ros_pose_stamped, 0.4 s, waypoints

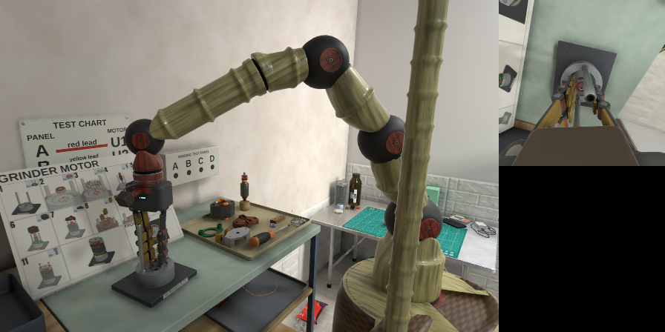R 404 517 73, 0 0 -100, -84 -54 0, 24. Camera -244 781 440, 74 -64 -22, -65 -76 0
pose: {position: {x: 0.4038, y: 0.5169, z: 0.0734}, orientation: {x: 0.879, y: -0.477, z: 0.001, w: 0.002}}
gripper: {position: 0.0242}

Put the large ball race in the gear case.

pose: {position: {x: 0.4044, y: 0.5169, z: 0.0679}, orientation: {x: 0.879, y: -0.477, z: 0.001, w: 0.002}}
gripper: {position: 0.0188}
